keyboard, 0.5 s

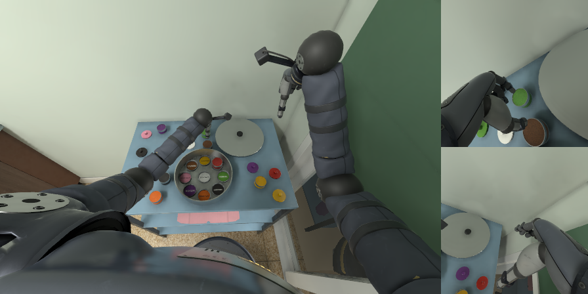R 194 347 417, 0 100 0, 27 0 96, 96, tips 15 -12 123, 21 106 124, 4 106 125, -13 107 122, -28 104 102. L -71 643 547, -1 100 -1, 17 0 -99, 38, tips 15 -10 125, 15 -83 126, 6 -43 74, -10 -41 66, -22 -40 59. Base. Camera 719, 0 82 57, 100 0 0

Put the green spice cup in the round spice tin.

L> a8 f15 w23 e4
